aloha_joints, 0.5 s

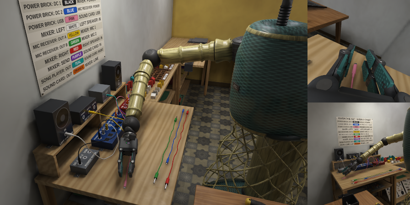R joints 80 26 69 96 9 -6 66, 735 195 65, 16 91 -38, 98 -18 0, 29. Torso joints 668. Base. Camera 736 912 762, -14 -88 -46, -99 15 2
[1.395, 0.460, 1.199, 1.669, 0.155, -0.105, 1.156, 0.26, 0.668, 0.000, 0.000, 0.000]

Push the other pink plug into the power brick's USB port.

[1.334, 0.454, 1.221, 1.633, 0.145, -0.105, 1.125, 0.15, 0.668, 0.000, 0.000, 0.000]
